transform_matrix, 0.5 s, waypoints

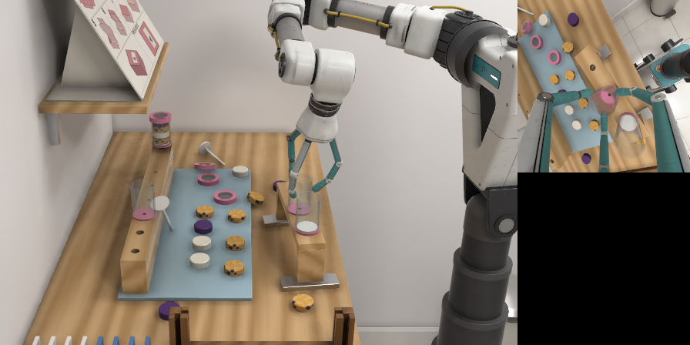R 380 -132 166, 13 -26 -96, -38 88 -29, 51, tips 0 -30 199, 27 17 199, -28 17 199. Base. Camera 685 1235 868, -14 -89 -43, -99 15 1
matrix: -0.916 -0.381 0.128 0.380 -0.401 0.877 -0.265 -0.132 -0.012 -0.294 -0.956 0.166; gripper: 0.051; thumb: 0.000 -0.030 0.199; index: 0.027 0.017 0.199; middle: -0.028 0.017 0.199
base: 0.000 0.000 0.000

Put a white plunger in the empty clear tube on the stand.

matrix: -0.916 -0.380 0.129 0.381 -0.402 0.877 -0.264 -0.132 -0.013 -0.294 -0.956 0.166; gripper: 0.067; thumb: 0.000 -0.040 0.199; index: 0.034 0.020 0.199; middle: -0.035 0.020 0.199
